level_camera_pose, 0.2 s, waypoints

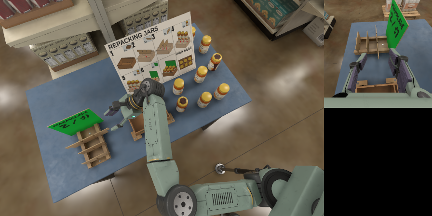R -212 675 179, -72 62 -30, -38 0 93, 58. Base. Camera 823, 0 94 33, 100 0 0
R447669295428562470462500593058 B500500500

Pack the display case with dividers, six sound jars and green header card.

R436673290429562466457500590022
